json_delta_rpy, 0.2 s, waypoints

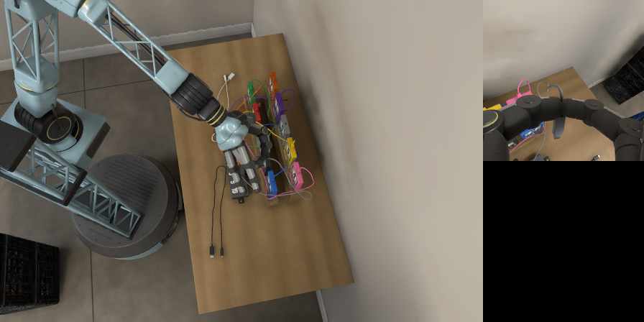R 174 -735 475, -11 -81 -57, -99 1 17, 0, tips 0 -13 158, 30 111 168, 0 6 160, -30 111 168. Base. Camera -185 -818 1420, 32 14 -94, 39 -92 0

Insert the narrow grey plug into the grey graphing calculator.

{"arm": {"position": {"x": 4.4, "y": 1.1, "z": -0.2}, "rotation": {"roll": -1.3, "pitch": -1.3, "yaw": 1.0}, "thumb": {"thumb_x": 0.0, "thumb_y": 2.0, "thumb_z": -1.0}, "index": {"index_x": 0.0, "index_y": 5.4, "index_z": -4.5}, "middle": {"middle_x": 0.0, "middle_y": -3.6, "middle_z": -2.0}, "ring": {"ring_x": 0.0, "ring_y": 0.2, "ring_z": -0.4}}, "base": {"forward": 0.2, "left": 0.0, "turn_left": 0.0}}
